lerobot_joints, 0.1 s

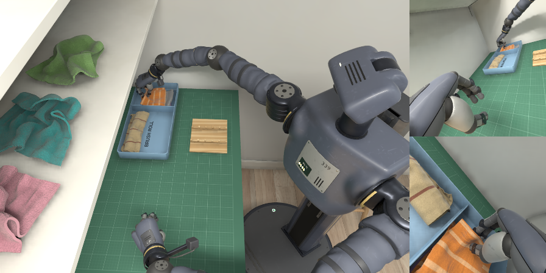R joints 80 84 -127 37 160 -33 -59, 354 -842 836, -4 -11 -99, 93 -36 0, 1, tips 15 39 124, 24 55 126, 6 54 125, -10 41 62, -21 40 56. L joints 79 7 -84 51 136 -56 -56, 584 -131 968, -23 -39 -89, -12 92 -38, 24, tips 15 -28 124, 23 -66 126, 6 -66 125, -10 -40 66, -21 -39 59. Torso joints 678. Base. Camera 625 244 1840, -31 -55 -78, -87 49 0
{"right_j1.pos": 80.4, "right_j2.pos": 84.3, "right_j3.pos": -126.6, "right_j4.pos": 36.9, "right_j5.pos": 159.9, "right_j6.pos": -32.6, "right_j7.pos": -59.0, "right_grip.pos": 1, "right_thumb_x.pos": 15.1, "right_thumb_y.pos": 38.7, "right_thumb_z.pos": 124.2, "right_index_x.pos": 24.4, "right_index_y.pos": 54.6, "right_index_z.pos": 125.7, "right_middle_x.pos": 6.4, "right_middle_y.pos": 54.0, "right_middle_z.pos": 125.2, "right_ring_x.pos": -10.0, "right_ring_y.pos": 40.6, "right_ring_z.pos": 61.7, "right_little_x.pos": -21.4, "right_little_y.pos": 39.5, "right_little_z.pos": 56.4, "left_j1.pos": 79.4, "left_j2.pos": 6.8, "left_j3.pos": -84.4, "left_j4.pos": 51.2, "left_j5.pos": 136.1, "left_j6.pos": -56.4, "left_j7.pos": -56.0, "left_grip.pos": 25, "left_thumb_x.pos": 15.3, "left_thumb_y.pos": -27.7, "left_thumb_z.pos": 124.0, "left_index_x.pos": 23.5, "left_index_y.pos": -66.3, "left_index_z.pos": 125.6, "left_middle_x.pos": 5.9, "left_middle_y.pos": -66.4, "left_middle_z.pos": 125.3, "left_ring_x.pos": -9.7, "left_ring_y.pos": -40.1, "left_ring_z.pos": 66.4, "left_little_x.pos": -20.9, "left_little_y.pos": -39.5, "left_little_z.pos": 59.3, "t1.pos": 677.9, "forward.pos": 0.0, "left.pos": 0.0, "turn_left.pos": 0.0}

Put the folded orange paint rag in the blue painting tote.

{"right_j1.pos": 78.8, "right_j2.pos": 84.1, "right_j3.pos": -125.6, "right_j4.pos": 36.5, "right_j5.pos": 163.3, "right_j6.pos": -32.2, "right_j7.pos": -61.4, "right_grip.pos": 12, "right_thumb_x.pos": 15.1, "right_thumb_y.pos": 32.9, "right_thumb_z.pos": 124.2, "right_index_x.pos": 23.8, "right_index_y.pos": 61.5, "right_index_z.pos": 126.0, "right_middle_x.pos": 6.0, "right_middle_y.pos": 61.8, "right_middle_z.pos": 125.1, "right_ring_x.pos": -10.0, "right_ring_y.pos": 40.6, "right_ring_z.pos": 63.5, "right_little_x.pos": -20.8, "right_little_y.pos": 38.7, "right_little_z.pos": 59.0, "left_j1.pos": 79.4, "left_j2.pos": 6.8, "left_j3.pos": -84.4, "left_j4.pos": 51.3, "left_j5.pos": 136.1, "left_j6.pos": -56.4, "left_j7.pos": -56.0, "left_grip.pos": 25, "left_thumb_x.pos": 15.4, "left_thumb_y.pos": -27.6, "left_thumb_z.pos": 124.0, "left_index_x.pos": 23.4, "left_index_y.pos": -66.4, "left_index_z.pos": 125.6, "left_middle_x.pos": 5.9, "left_middle_y.pos": -66.5, "left_middle_z.pos": 125.3, "left_ring_x.pos": -9.8, "left_ring_y.pos": -39.9, "left_ring_z.pos": 66.2, "left_little_x.pos": -20.6, "left_little_y.pos": -39.5, "left_little_z.pos": 59.5, "t1.pos": 677.9, "forward.pos": 0.0, "left.pos": 0.0, "turn_left.pos": 0.0}
